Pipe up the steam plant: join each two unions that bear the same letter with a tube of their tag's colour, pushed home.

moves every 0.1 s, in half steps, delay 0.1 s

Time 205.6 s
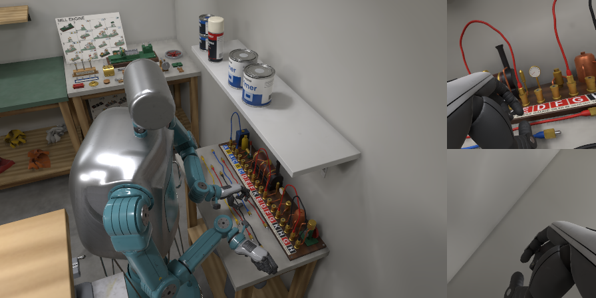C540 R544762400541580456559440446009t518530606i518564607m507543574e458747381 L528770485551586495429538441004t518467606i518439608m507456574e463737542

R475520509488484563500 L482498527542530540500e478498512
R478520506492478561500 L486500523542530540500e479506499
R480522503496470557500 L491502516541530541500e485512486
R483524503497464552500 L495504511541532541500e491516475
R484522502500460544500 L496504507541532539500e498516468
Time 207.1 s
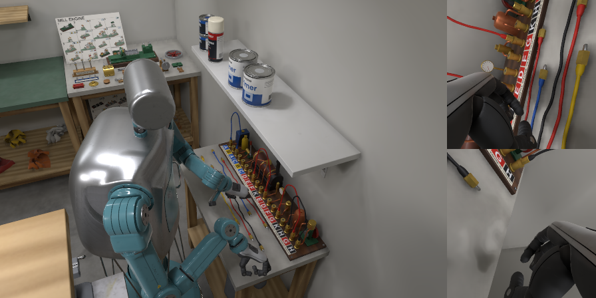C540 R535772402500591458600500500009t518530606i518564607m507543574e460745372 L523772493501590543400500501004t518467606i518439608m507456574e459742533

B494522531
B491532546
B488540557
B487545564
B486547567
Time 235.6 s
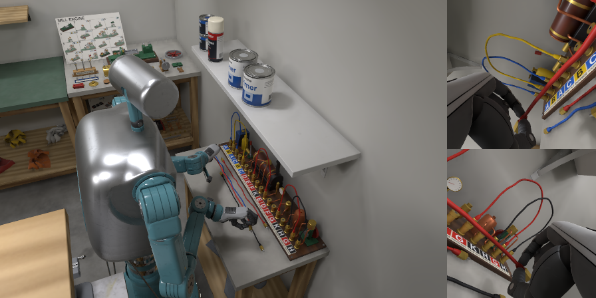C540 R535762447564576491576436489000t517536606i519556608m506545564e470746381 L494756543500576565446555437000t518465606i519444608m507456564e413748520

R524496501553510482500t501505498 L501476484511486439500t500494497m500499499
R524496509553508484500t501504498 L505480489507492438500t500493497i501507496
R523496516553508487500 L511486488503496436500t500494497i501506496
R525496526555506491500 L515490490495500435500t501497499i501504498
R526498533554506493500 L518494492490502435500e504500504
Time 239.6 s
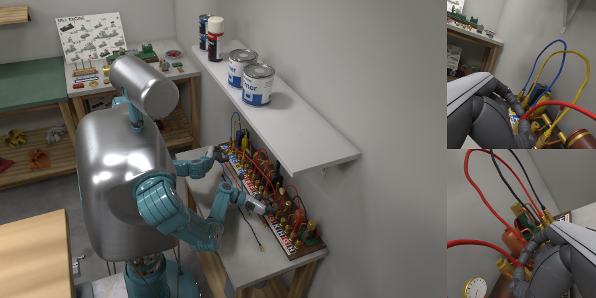C540 R562767481587527541541505409000t518537606i520556608m506545563e491739419 L512752539584542534538500407000t518465606i519445608m507455563e415748520

hold
Rt501507496i501492495
Rt501506497i501494496
R500500500t501502499i501498499
R500502500t500499500i500501500
hold
R500502500t500498500i500502500
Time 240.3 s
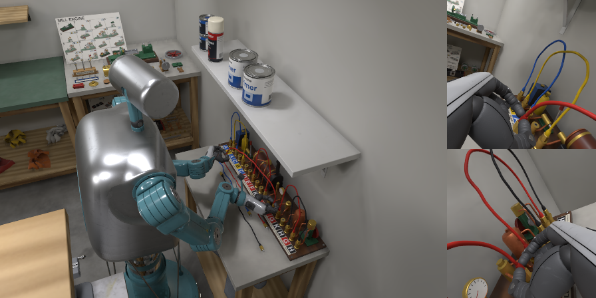C540 R562767481587527541541505409000t517536606i519557608m506545563e491739419 L512752539584542534538500407000t518465606i519445608m507455563e415748520

Rt500497500i500503500
R497502497
R481496488t500499500i499504500 L503502497497502500500
R462490473 L510504490e510498512
R445484451497494497500m500499504 L526508470494506500500e530498512
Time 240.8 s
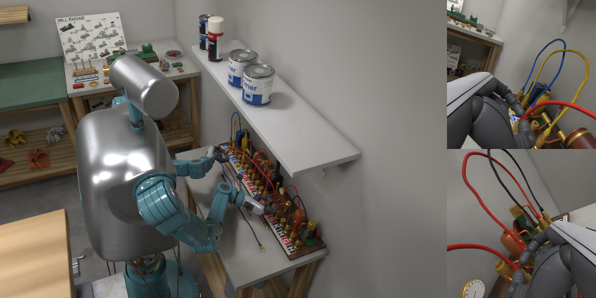C540 R558766479587527541541505409004t517533606i518561608m506545563e489741415 L513753538584543533537499407000t518465606i519445608m507455563e416748521

R442476431494488497500m500500506 L550514448494510497500e545500490
R461468416492476503500t501500500m500500506 L574520427496512496500e561500462
R483462413490468507500m500500506 L593524417498512493500e576496448
R502460416489464512500m500499505e533466352 L601526425500506492500t501496498i500505496e591488448
R514462427488464513500e539450366 L600526443500500492500t502495498i501506496e607476466
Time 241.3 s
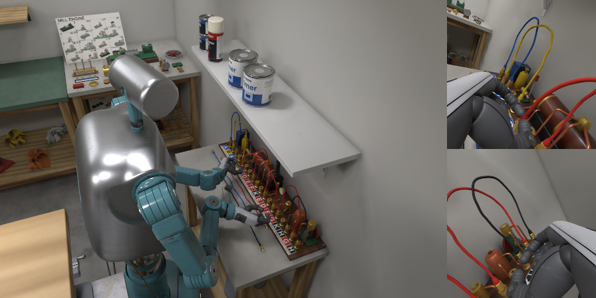C540 R549758459574535557561501420004t518533606i518562608m506544572e491741381 L533758520589539525529495405000t518465606i519445608m507455563e433746512

R517466444489470509500i500499500m500500502 L585524471501494493500t501494498i501507496e604466489
R512476461492478506500 L565520495503490494500t501493497i502507495e588464498
R507486481494488503500m500500501 L534512505501492499500t501492497i502508495e550478500
hold
L500502500t500493497
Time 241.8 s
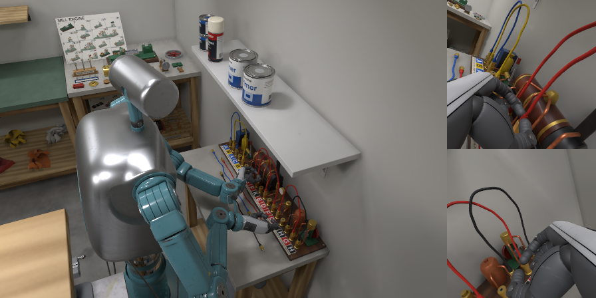C540 R551752450561543566574500432004t518533606i518561608m506543574e496731365 L547762517588535531535495406000t519464607i520445608m507455563e451740510

R500500500 Lt500496499i500505497
Lt499497499i499504497
L500502500t500497499
L500508500504500501500
L500514500507500504500m500501501e510494504
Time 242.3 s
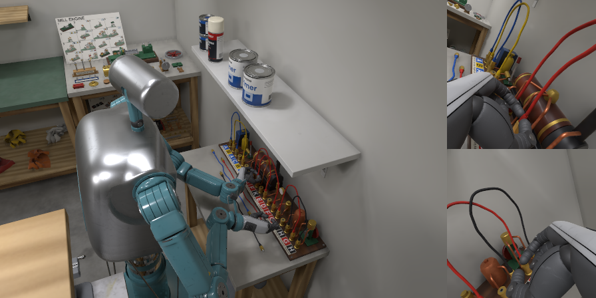C540 R551752450562542566573500432003t518533606i518561608m506543574e496732365 L547763517588535531535497406000t518465607i519445608m507455563e451740510

L500514500e513494510
L500512503e510494510
L499510501e507496507
L500510500t500496498e506496506
L500518500t499495498i501506497m500499499e507498504
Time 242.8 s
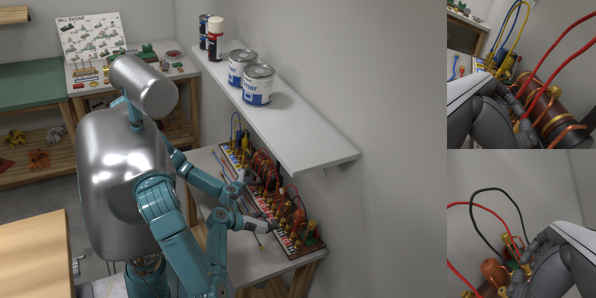C540 R551752450562542566573499432003t518533606i518561608m506543574e496731365 L547765517588535532535499406000t520465607i519445607m507456564e454738512

L499528499e507498501
L497538497500500503500t499494497i502507496e506498497
L496548496t498492496i501507497e506498494
L497548497t498492496i501508497
L497544497
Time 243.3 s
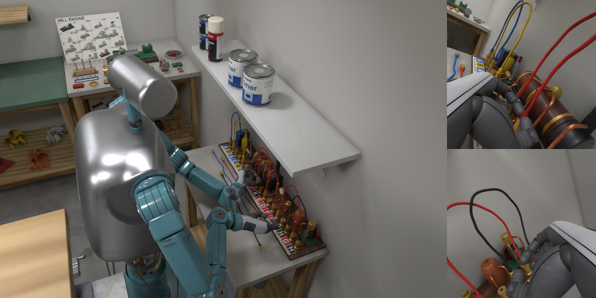C540 R551752450562542566573499432003t518533606i518561608m506543574e496732365 L547766517588533533535500406000t521464605i520444606m507455563e456737513

L499532499e501500501
L500518500e507496513
L503512500e509494514
R503500500 L503510500e507494507
L501510499e504496501
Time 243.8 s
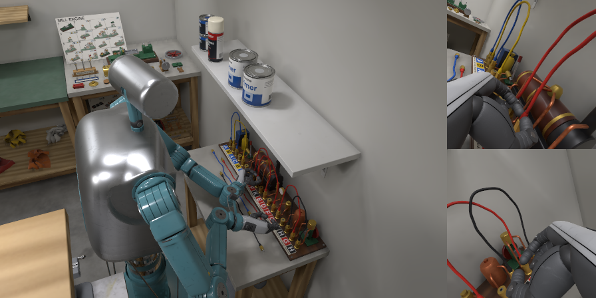C540 R551752450562542566573500432003t518533606i518561608m506543574e496732365 L547765517588535533535500406000t521464606i519444607m507455563e457736516

hold
hold
L498522496
L497530492e503498491
L495532490
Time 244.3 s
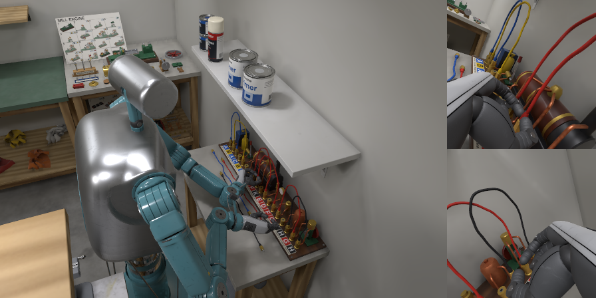C540 R551752450562542566573499432003t518533606i518561608m506543574e496732365 L547765517588534533535500406000t521464606i519444606m507455563e458736516

hold
hold
hold
hold
L500536489
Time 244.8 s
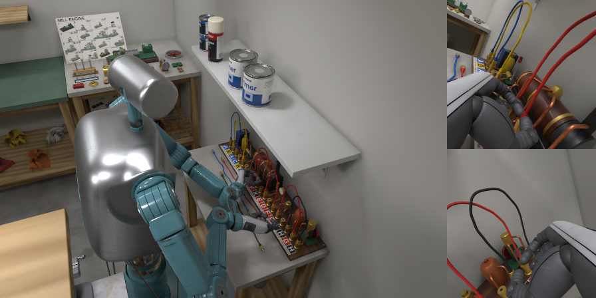C540 R551752450562542566573499432003t518533606i518561608m506543574e496732365 L547766517588534533535500406000t521464606i520444606m507455563e458735516

L502540486e507496484
hold
hold
hold
L501544487
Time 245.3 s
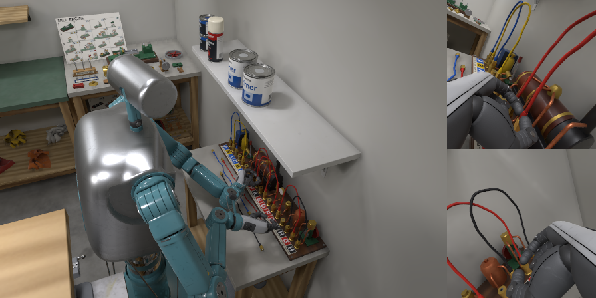C540 R551752450562542566573499432003t518533606i518561608m506543574e496732365 L547766516588533533535500406000t521463605i520443606m507455563e460735516

L502548483e506498479
L506504500500500500500
L503504503499500501500
hold
hold
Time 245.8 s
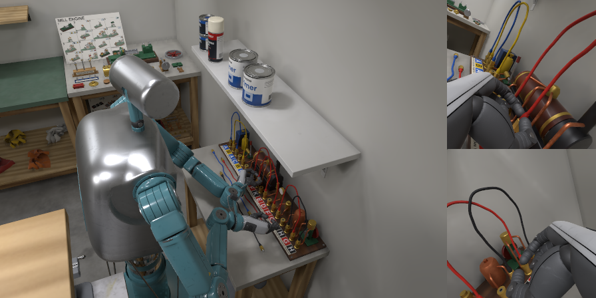C540 R552753450562542566573500432003t518533606i518561608m506543574e496732365 L548765517588534534535501407000t520464606i519444607m507455563e460734517

hold
hold
hold
R500502500
hold
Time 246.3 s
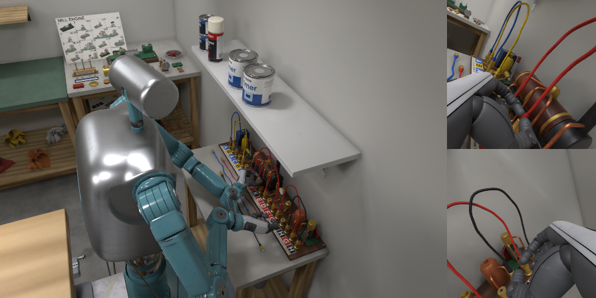C540 R551752450562542566573499432003t518533606i518561608m506543574e496732365 L548765517588533534536500407000t519464606i519444608m507455563e461734517

hold
L497512497499500501500
L491520495496502504500
hold
L494518494
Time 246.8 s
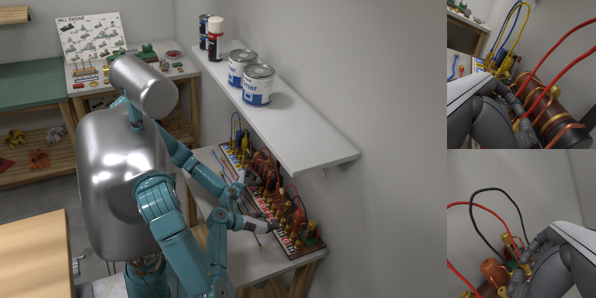C540 R551752450562542566573499432003t518533606i518561608m506543574e496732365 L548765517588534533535500406000t520464606i519444607m507455563e460734518

L497516494
hold
hold
hold
L496504493
L497494494
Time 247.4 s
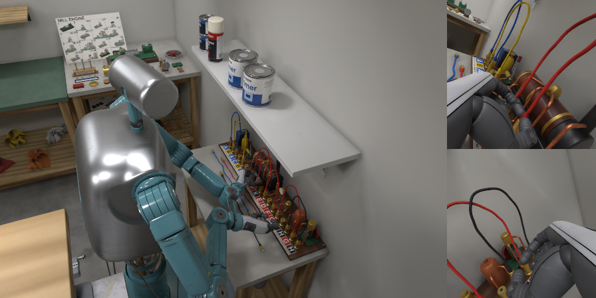C540 R551752450562542566573499432003t518533606i518561608m506543574e496732365 L547765516588535533535500406000t520464606i519444607m507455563e460734518

L499492499508500497500
L500492503517500491500t500493496i501508496
L500496503513502493500t500496498i501505498
Lt500497499i501504498
L500500500501500499500
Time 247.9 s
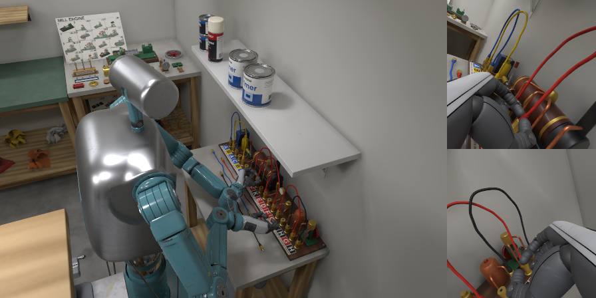C540 R551752450562542566573500432003t518533606i518561608m506543574e496732365 L547763516589529534534506406000t518464606i519444608m507455563e460735518

hold
Lt500497498m500501501
hold
L500504500498500493500
L500504500497500486500e506494500
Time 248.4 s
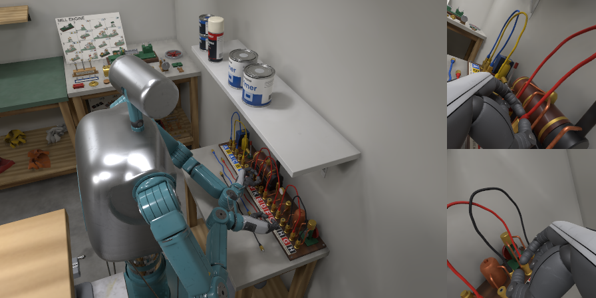C540 R551752450562542566573500432003t518533606i518561608m506543574e496732365 L547763516589528535535505406000t518464606i519445608m507456564e460735517

L499504501497500480500
L500504503497500480500
L500508500
L500508500
L500508500
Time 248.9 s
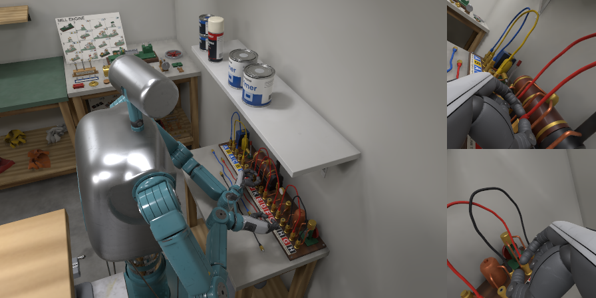C540 R551753450562542566573500432003t518533606i518561608m506543574e496731365 L547764517592517534535499406000t518464606i519445608m507456564e460734516

L500510500
L499516499i500505497
L499526499t500495498
L497534497i500506497m500499499
L494540494t500493497i501507497
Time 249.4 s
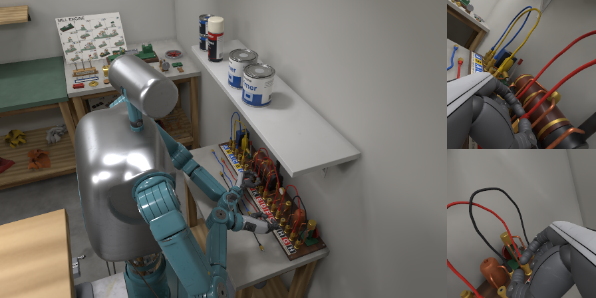C540 R551752450562542566573499432003t518533606i518561608m506543574e496731365 L548766517593515534535499406000t519464606i519444608m507456564e460734514

L494536494i502508496
L496530496t500492496
L504502501500500500500i501509495
hold
hold
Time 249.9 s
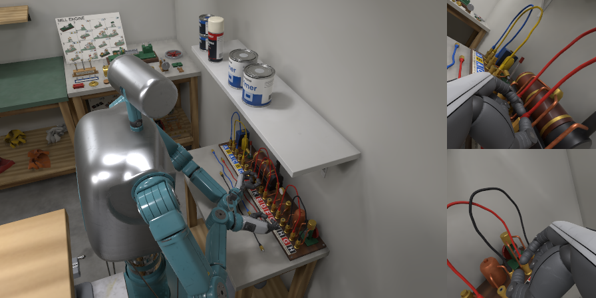C540 R551753450562542566573500432003t518533606i518561608m506543574e496732365 L548767517593515534535499406000t519464606i520444608m507455563e460734513

hold
hold
Rt500496500i500504499 L500504500t500495498i501506497
L500506500t500499499i500501499e506494500
Ri500503500 Lt500501500i500499500
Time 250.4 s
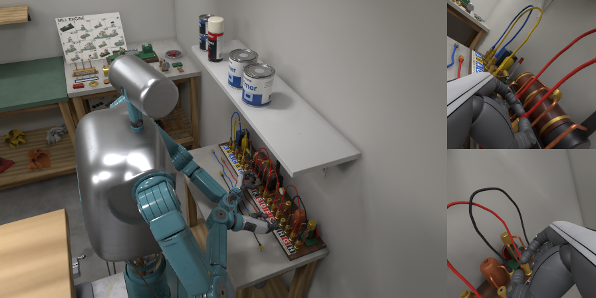C540 R551752450562542566573499432007t518531606i518564607m506543574e496731365 L548767517593514534535499406000t519464606i520444608m507455563e461734513

Lt500502500i500498500
Lt500503500i500498500
R500502500499500499500 Lt500503501i500497500
R499504499495498490500 L490502499t500502500
R497506494491496483500 L477500495t500499500i499497501
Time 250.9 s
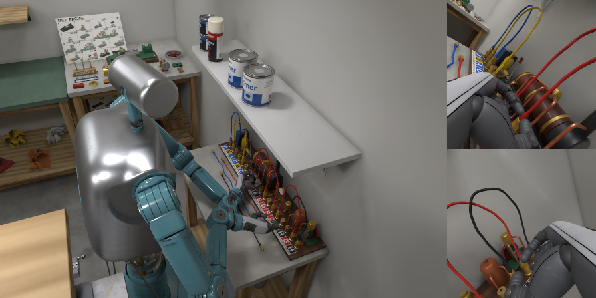C540 R551753450563541566574496432009t518530606i518565608m506543574e495731365 L547767516593515534535499406004t519467606i520442607m507455563e461734513

R491508492482494472500 L462502497501500501500t500499500
R486510492476494464500 L453502500503504506500t499500500i499498500m500501505
R481512493466498460500 L445506511513514521500i499499500m500501506
R476512496459504461500 L441506524524520536500m500500506
R475510501455508469500 L439506533525520546500m499500506e433512577
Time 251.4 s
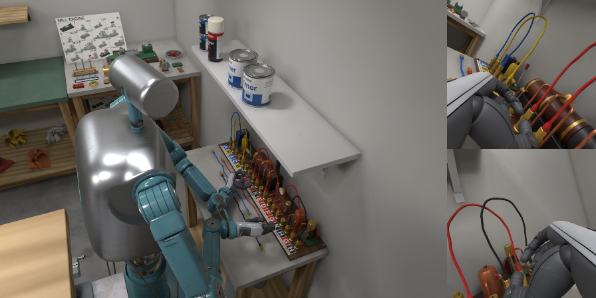C540 R548755448573537557568457440009t518530606i518565608m506543574e492734366 L534769518592526528526512404004t518466606i518439608m507456568e450738527

R475510504453514480500 L440502537524516550500m499501505e425512561
R477508503452518496500 L444500538523512555500m500501504e429508551
R482510502454520508500 L450498538519510556500m500500502e436506539
R489510497455518521500 L456496535514512558500e443502531
R494512494457516531500 L460496531511514558500m500500501e448500525
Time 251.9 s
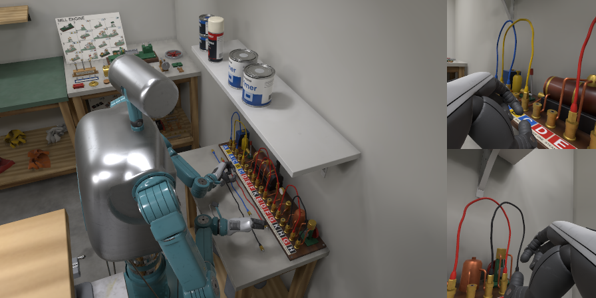C540 R543758447580554527560434456009t518530606i518565608m506543574e490738373 L519770528573564525501536407004t518467606i518439608m506456574e432740540

R498514490459514538500e488512519 L465496528511516558500e455500518
R503516489460510542500e479516519 L468496525510520556500e464500515
R505518486462504546500e471516516 L474496522511524555500e468500508
R507518484463498548500e467516518 L478498518510528553500e472504498
R509518481463490548500e467516518 L483502515511530552500e477506492
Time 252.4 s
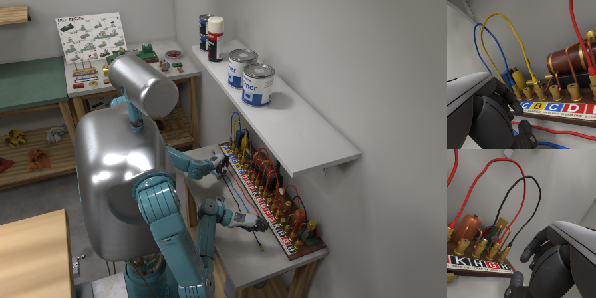C540 R542764442552585497582449473009t518530606i518565608m506543574e484742378 L510770534537590522464536414004t518467606i518439608m506457574e422740543

R512520481464484546500e471514519 L486502512511532549500e484508488
R512520484466480542500e475512523 L489502509513536548500e491508483
R511520486467476538500e479510525 L492504506513538548500e495510479
R510518487468468533500e493506516 L496506504514540546500e502510474
R508516488471464530500e514496500 L497506503514540543500e506512473
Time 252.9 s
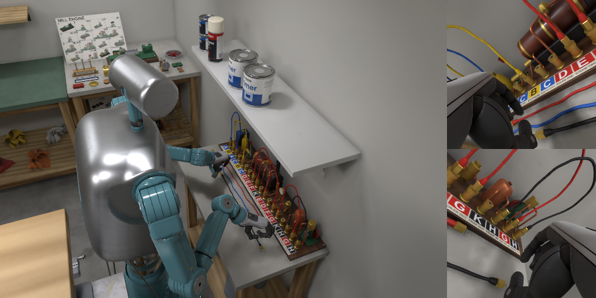C540 R544770437521595475598480503009t518530606i518565608m506543574e479745384 L506771536503597526426520436004t518467606i518439608m506457574e420742538

R507514493471462525500 L499508501515538539500e511506483
R504514496474464519500 L499508499514536535500e517498502
R501510499481468512500 L500506500512530528500
R500506500487476507500 L500504500509522520500
R500502500493486504500 L501502499505512510500
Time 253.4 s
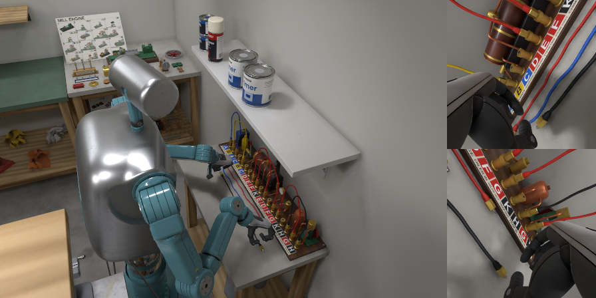C540 R545772436516591461594499535009t518530606i518565608m506543574e485742380 L505772537485591539407501462004t518467606i518439608m506457574e424742538

hold
hold
L500500500500500500500
R500502500 L499504499t499503501i499497500
R499518507 L498524490t499504501i499496500
R497532511 L500544483500502500500
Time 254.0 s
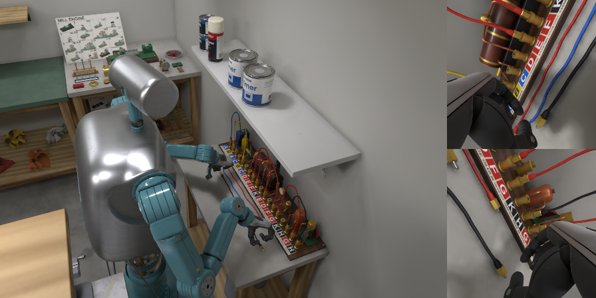C540 R545773436516590460593500537009t518530606i518565608m506543574e486742380 L505773536485591540407500464006t518468606i518438608m506457574e424742538

R497536509 L497542486
R499530504 L493530493500500500500
R500524503 L487516493500490500500
R500518500 L484508493500482500500
R500514500 L490508496500484500500
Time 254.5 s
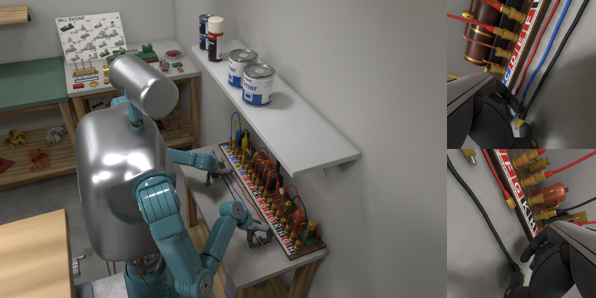C540 R544781437516590460593500536009t518530606i518565608m506543574e484743381 L503781533483591539408500460010t517470607i517435608m506456574e422744534

R500512500 L500510500500488500500
L501510501
hold
Rt500500501 L501508501i500500501
Lt501501500
Ri499501501
R499508501 L503508500
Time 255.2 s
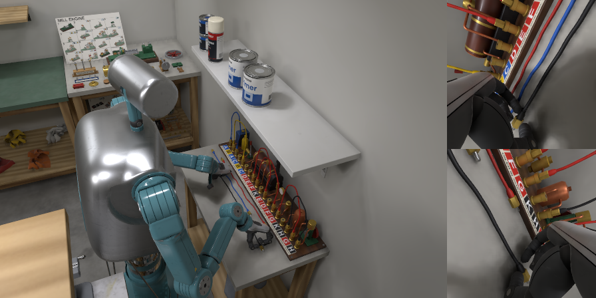C540 R544782437516590461593499536009t517530606i518564607m506543574e484743381 L503782533481591538411501454010t517471606i518436607m506456574e423744533

Rt500499501 L506508500t502500501
hold
Ri499501502 Li500497502
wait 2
R499508501i499502502 Li499496503
R499506501t500505501i500496501 Lt501495500i500503501
R499504501t500505500 L503506500i500504501
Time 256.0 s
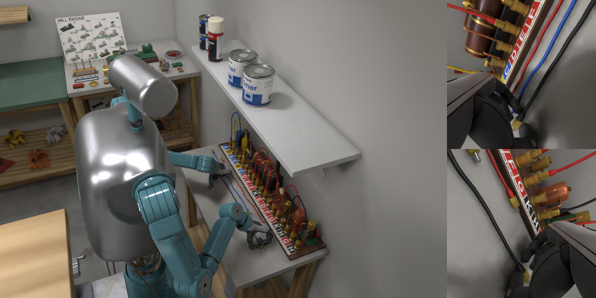C540 R544782437516590461593499536008t517530607i518564608m506543574e484743381 L503782533481591538411501454008t517470606i518437607m506456574e424744533

Ri501495500 L503504500
Ri501494500 Lt500497500i500504500
Li501505500
Rt500501500i500495500 Lt500498500
Rt500502500i500495500 Lt500498500i501505500
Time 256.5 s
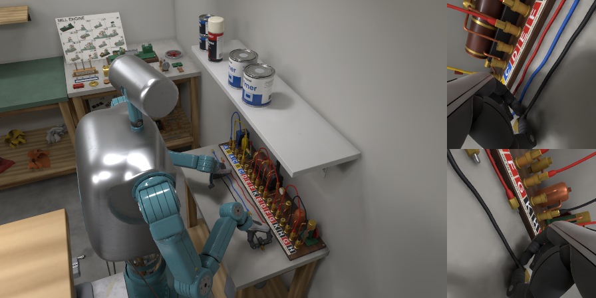C540 R545782438516590461593499536001t517535606i518558608m506543574e484743381 L504782534481591538411501454001t518465606i518441608m506456574e424744533

Rt500499500 Lt500500499i500502499
Rt501500499i501498499 Lt500497498i500505498m500500498
Rt501503497i501496497m500500497 Lt500494496i501507496m500500497
R497500497t501506496i501495497 L497502497i502508497m500500497
R497492500m500500497 L497494497t501494497m500500497
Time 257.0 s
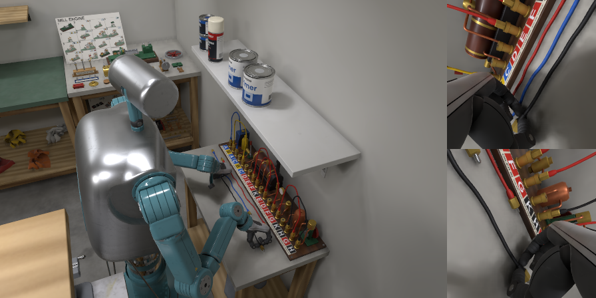C540 R544782438516591460593500537000t518535606i519556607m506543572e484743381 L504782533481591538411500454000t517464605i519443607m506456572e424744533

R500482500501500499500m500500497 L499484499500500500500i501507497m500500497
R500474500501500496500t500503499i500497499m500500497 L500476500501500496500m500500497
R499468499503500491500t500502500m500500497 L499468501504500490500t500496499i500504498m500500497
R497464500505500486500m500500497 L497462500505500486500t500498500i500502499m500500497
R496460499507500481500m500500497 L496458499508500483500m500500497
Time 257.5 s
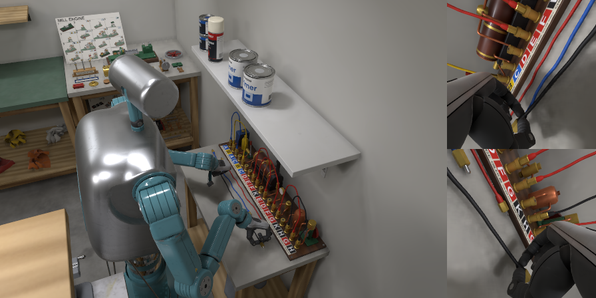C540 R544775438521590463593493537000t518535606i519556608m507543567e483743380 L503775533486591540412507454000t518464606i519444608m506456567e423744533

R497458497509500479500m500501498 L497458497509500479500m500499498
R497460497509500479500 L497460497509500479500
R499464499509500479500 L497466500509500479500
R497476500505500483500 L497476500508500483500
R497490500503500491500
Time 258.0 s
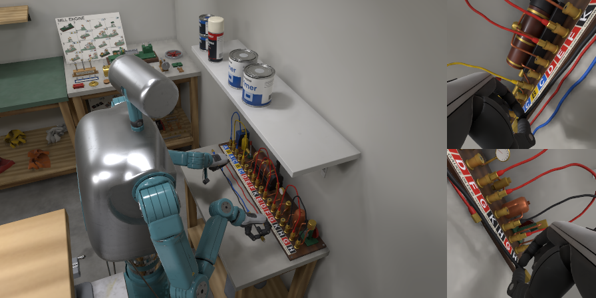C540 R544765438538587470590473535000t518535606i519556608m507544565e481742375 L503765533503588547415527455000t518464606i518443608m507455565e418744535

hold
hold
R501498499506506497500t500503499 L501498499504490501500t501497498i501503498
R501496499513514493500m500500499 L501494499510480498500
R503494497521522487500t500504499i501496499 L500488494517470491500i501504498m500500499
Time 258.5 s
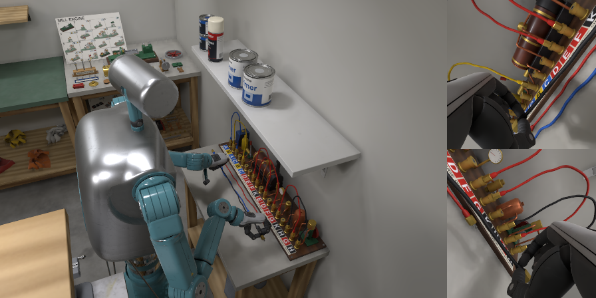C540 R544764437540587472590469530000t518535606i519556608m507544565e479743375 L503764533501587550418529450000t518464606i519444608m506455565e420745532

R504492496529528481500i501496498 L497484492521462481500e518516432
R508492491538532478500 L494478489522460468500e507514429
R512492490545532476500 L490474485524466457500t500496498m500500499e501508449
R515492493547530476500 L491474483521474446500t500495498i500505498e496504472
R517494494549528477500 L495476485515482440500t500494497e493504485
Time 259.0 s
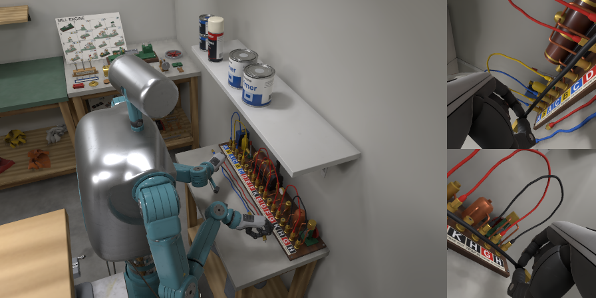C540 R547762436551585491585448490000t517535606i519555608m507544565e471745377 L502758530509574566452561437000t518464606i519444608m507455564e422747518

R518496498550526479500 L500480483508488436500t501495498i501505498m500500499e493502490
R518496504550522479500 L504482482501494435500t501494498i501505497e493500493
R520496511552520480500 L509486484495498435500t501495498e496500496
R522496518555518483500 L515488484490502435500t501496499i501503498e500500497
R521496528555516486500 L521492487483504437500e504500496
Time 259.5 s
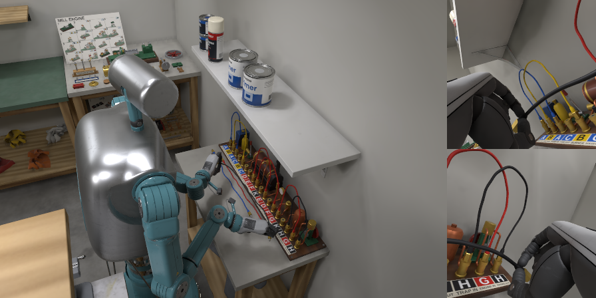C540 R552761438565575514570448452000t517535606i519555608m507544565e466746380 L504753526541561568493577436000t518464606i519444608m507455563e421748517

R519496535555516486500 L527494487476504438500e508500494
R521498542555516486500e524504533 L531498488469504443500i500504498m500500501
R523500549553514487500e552500527 L535502489463504446500
R528502554552514489500e559498534 L535504492456502450500
R531506557551516490500e544498553 L534504493452500455500e517500491
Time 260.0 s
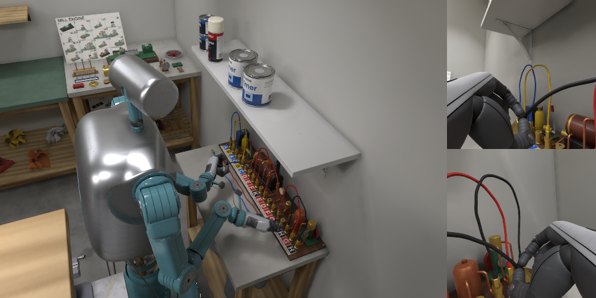C540 R560759452578550537555474420000t517535606i519555608m507544565e473747391 L514752522574545550529546416000t518464606i518444608m507455564e424748514

R534508554546516489500e529496566 L528504496451498462500e514498494
R537512549539516490500e523494569 L523504499453498472500
R535514536529514492500 L511502500460498481500
R529514525520510494500t501505498i500495497m500501499 L506500500470498488500
R517508511t501504499i500496498 L500500500484498493500
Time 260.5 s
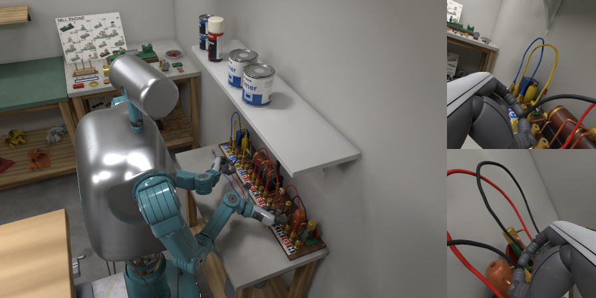C540 R569762463587530539542498409000t517535606i519555608m507544564e480745407 L520753521584542535537503407000t518464606i518444608m507455564e426747511

R506502503 L500500500
R500500500500500500500
L500500500500500500500
hold
R499502499501500499500
R497508497510500493500
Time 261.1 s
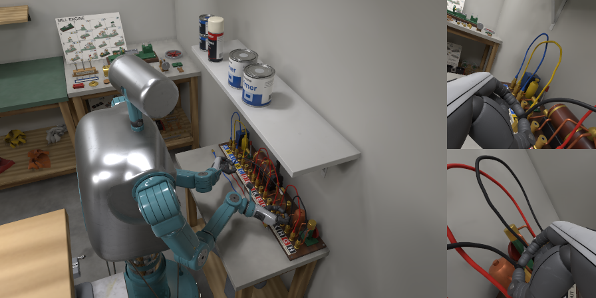C540 R570762464587529539541498409000t517535607i519555608m507545564e480745408 L520753521584542534538500407000t518464606i518444608m507455564e425747511

R497516497517500488500
R499516499512500490500
R499512499
R500508500t501504498
R500510500501500501500
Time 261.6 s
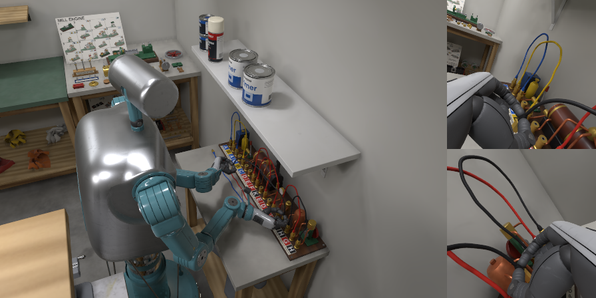C540 R569764463589520541541503409000t518535607i519555608m507545564e480745407 L520753521584542534538500407000t518464606i518444608m507455564e425747511

R500516500i501495497
R497524500t500505497i501494496m500500499
R496534502t500506497
R494538503t500507497i501493496
R494532503t500508496
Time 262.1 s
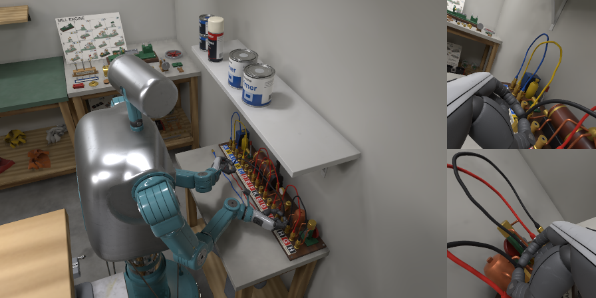C540 R569767463589518541541503409000t518535606i519555608m507545563e480745408 L519753521584542534538500407000t518464606i518444608m507455564e425747511

Rt501509496i502492496
R497518500
R500504500
R501496499
R501492499
